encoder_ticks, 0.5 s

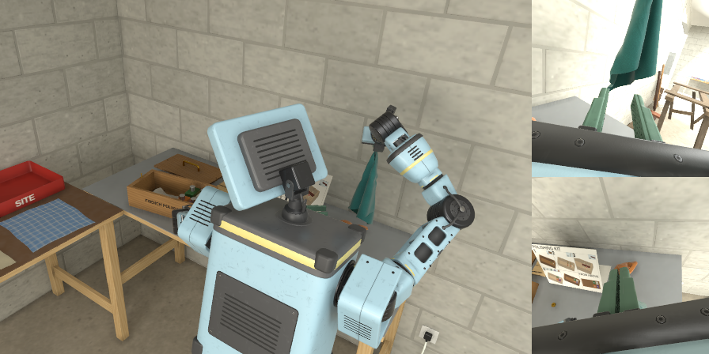R joints 122 20 -61 90 68 -91 -133, 537 -40 563, 74 27 -61, 35 -94 0, 2. L joints 48 53 -51 126 37 -5 -156, 456 84 282, 54 -83 10, -84 -55 0, 31. Torso joints 498. Base. Camera -804 -409 1137, 75 45 -48, 54 -84 6
3434,2275,1351,3076,2820,1009,534,2,2592,2655,1470,3478,2469,1994,268,31,498,0,0,2048

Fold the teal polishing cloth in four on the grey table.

3435,2275,1352,3076,2820,1008,534,3,2424,2473,1555,3337,2238,2242,308,31,497,0,0,2048
